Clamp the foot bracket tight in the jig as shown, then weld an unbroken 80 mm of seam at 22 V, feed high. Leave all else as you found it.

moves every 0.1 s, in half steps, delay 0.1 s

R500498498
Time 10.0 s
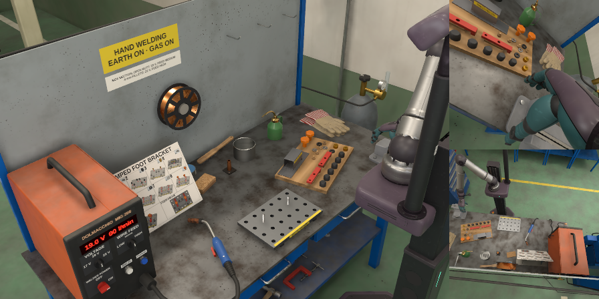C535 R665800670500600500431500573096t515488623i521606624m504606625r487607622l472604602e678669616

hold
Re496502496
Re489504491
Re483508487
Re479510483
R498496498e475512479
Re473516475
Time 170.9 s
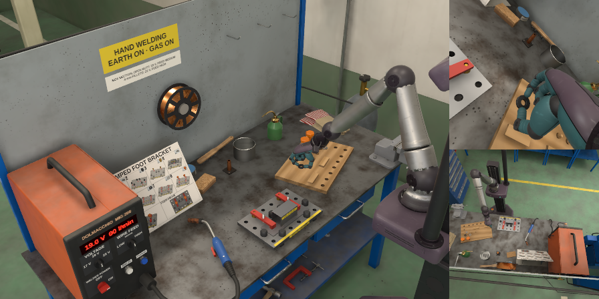C535 R568808644500600499414501550012t517528607i518564608m506545562r490543556l478542551e644688608

R433496407502514500500
R433496407500514500500
R433496407500514500500
R431498405500514500500
R431498403502514500500
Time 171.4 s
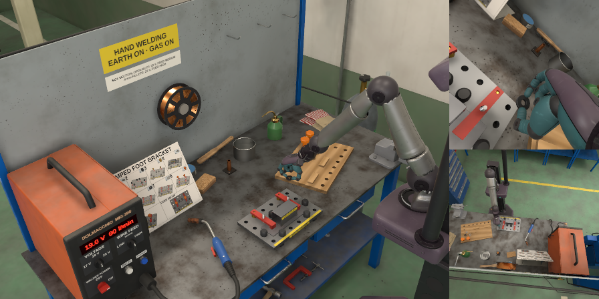C535 R552808624500600499420501559012t517528607i518564608m506545562r490543556l478542551e622685583

R429498400502514500500
R424496396502514502500
R422498392500514502500
R420500392500516500500
R427510398500516500500
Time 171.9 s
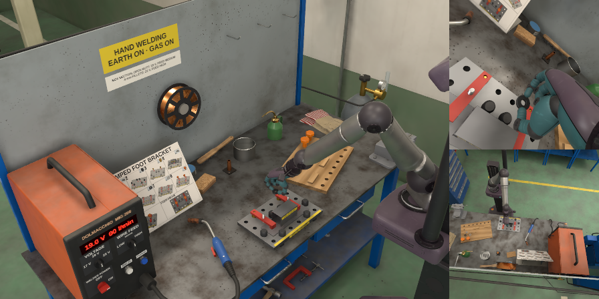C535 R536808602500600499427500568012t517528607i518564608m506545562r490543556l478542551e608691552

R437530413502512500500
R457546436502508500500
R476552463
R491542482
R500526494500502502500
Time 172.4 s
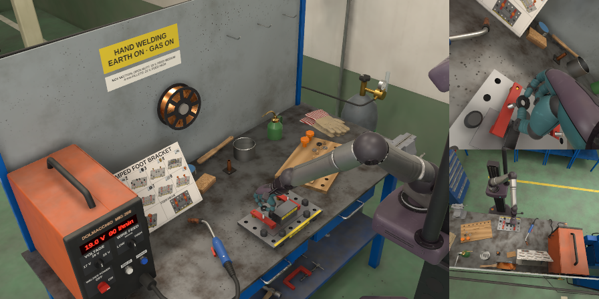C535 R525815588500600500432500573012t517528607i518564608m506545562r490543556l478542551e601705531

R502510498
hold
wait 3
R504498502
R506498504
hold
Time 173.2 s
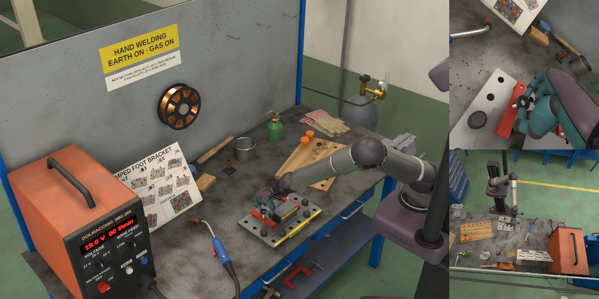C535 R524818587500600500433500574012t517528607i518564608m506545562r490543556l478542551e599708529

hold
hold
R502502496
R500506494
R500512494
R502516498
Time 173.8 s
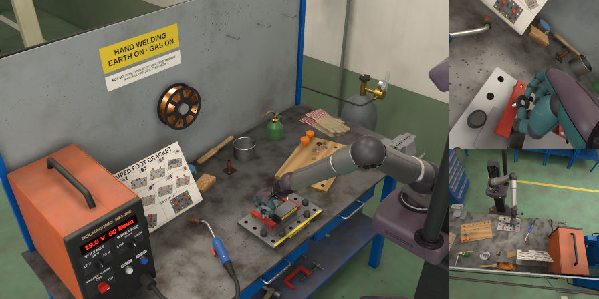C535 R525818587500600500433500574012t517528607i518564608m506545562r490543556l478542551e599708529

R502518500
R502520500
R502522500
R502520498
R502512500
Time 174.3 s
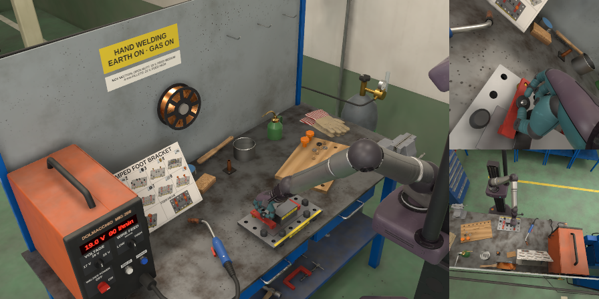C535 R524823587500600500433500574012t517528607i517565608m506545562r490543556l478542551e597711529

hold
hold
hold
Rt501504498i501494498
Rt500501499i500498499
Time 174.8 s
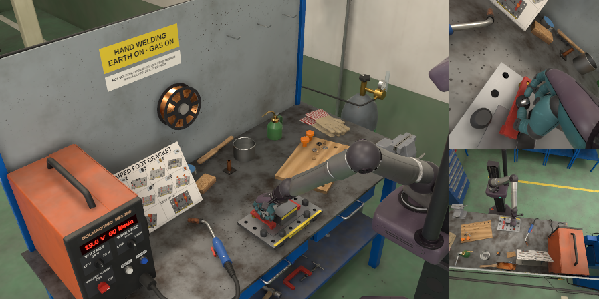C535 R524824587500600500433500574012t517528607i517565608m506545562r490543556l478542551e596712529

Rt500499500i500501500
Rt499496501i499503500
R504498500t499494501i499505500
Rt499496500i499506500m500499505r500498504l500499504
R504498500t500498499m500499506l500499503
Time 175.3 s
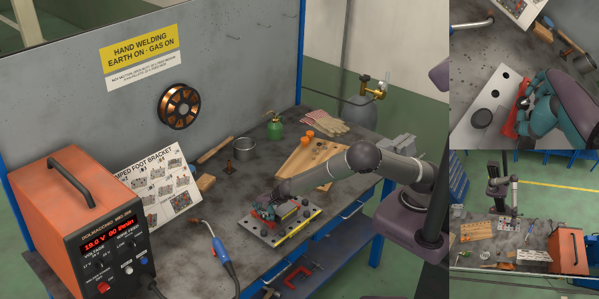C535 R524824587500600500433500574019t516523607i517569608m506545562r490543556l478542551e596712529

Ri500501499m500500506r500498507l501498505
R502496500m500500506r500499504l500500503
R502478500m500499505r500500504l500500503
R504454502m500499504r500500502l500500502
R506426506r500500502
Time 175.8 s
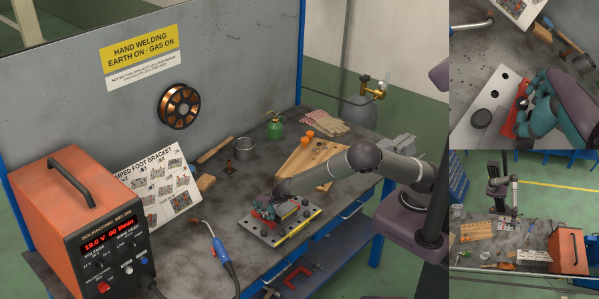C535 R524823587500600500433500574020t517522606i517571607m506544573r490541564l478540557e596711529

R513410517500502500500i500501500r500500502l501500501
R530422546500514498500l501500501
R546446578500526498500r500499501
R559474601500534498500l500499501
R566490615500538498500
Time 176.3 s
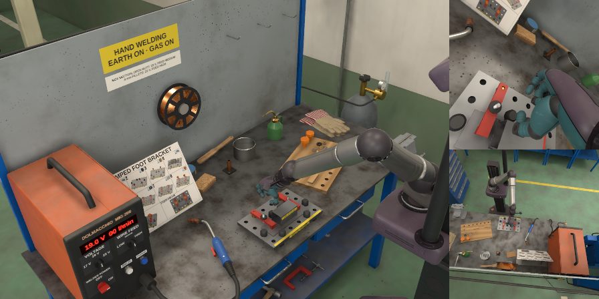C535 R529808596500600500440500580020t517522606i517572607m506544574r490540566l479540559e603702531

R570496619500538496500
R572498620500538496500
R572498620500538496500
R572498618500540498500
R570498619500540498500
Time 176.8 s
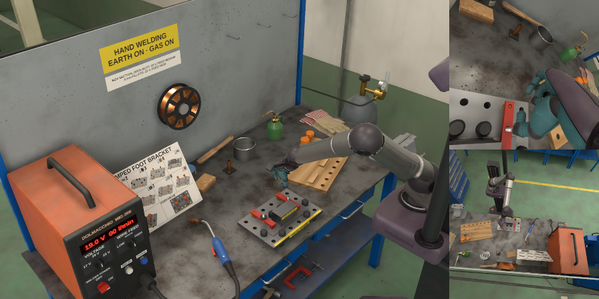C535 R546807624503600499468502595020t517522606i517572607m506544574r490540566l478539559e598703541

R572498618500538498500
R572498618500538496500
R572498620502538496500
R570500621502538496500
R570500619502538498500
